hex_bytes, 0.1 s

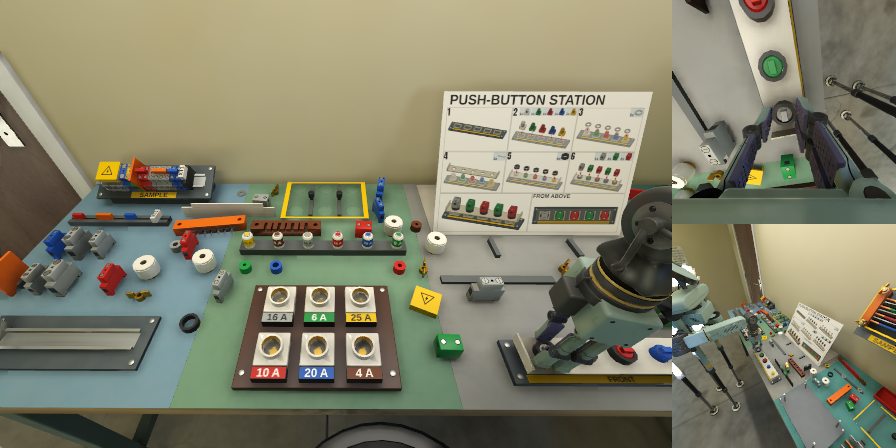R 311 424 191, -1 100 0, -22 0 -97, 30. Base. Camera 484, 0 69 73, 100 0 0

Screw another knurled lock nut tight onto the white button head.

800800800800800800D50800800800
